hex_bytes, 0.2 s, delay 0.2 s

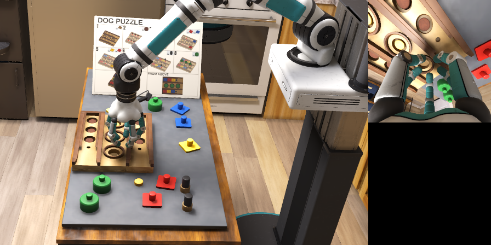R -102 935 1331, 0 100 0, -9 0 -100, 37, tips 0 -27 147, 25 -8 147, 16 21 146, -16 22 147, -25 -8 146. Base. Camera 1033, 5 54 84, 100 -9 0

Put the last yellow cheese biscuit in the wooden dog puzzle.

9489CE8838157F5912C36800800800800800800800800800800800800800800800800800800
